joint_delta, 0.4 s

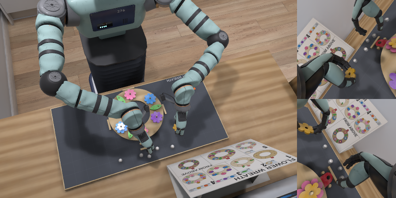R joints 96 32 -94 78 77 -57 80, 614 -7 83, -1 -1 -100, 96 29 -1, 39, tips 13 13 105, 21 65 106, 6 65 105. L joints 65 51 -58 99 66 -78 76, 583 148 82, 1 0 -100, -98 18 -1, 27, tips 13 -19 104, 21 -58 105, 6 -58 105. Torso joints 227. Base. Camera 848 -120 1128, -38 17 -91, 30 95 5

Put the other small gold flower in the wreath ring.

R453462548332612609137499t500500500i500500500m500500500 L504451462641503279801485t502483496i499509498m500507497 B500500500
